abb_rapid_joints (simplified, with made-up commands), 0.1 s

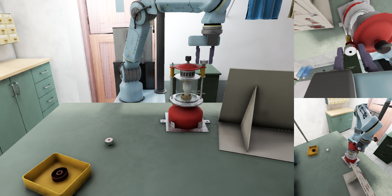R joints -23 31 32 67 -49 104 26, 482 359 259, 1 0 -100, -12 -99 0, 34. Torso joints 392. Base. Camera 1184 180 405, -92 -7 -39, -6 100 -3
MoveAbsJ [-22.6,30.8,31.8,67.0,-48.7,103.7,26.3], v10, fine, tool0;
g_MoveTo 34.4;
Set_torso [391.7];
Set_base [0.0,0.0,0.0];

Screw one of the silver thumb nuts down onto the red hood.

MoveAbsJ [-20.1,30.3,36.3,69.1,-49.8,103.0,2.2], v200, fine, tool0;
Set_base [0.0,0.1,0.0];
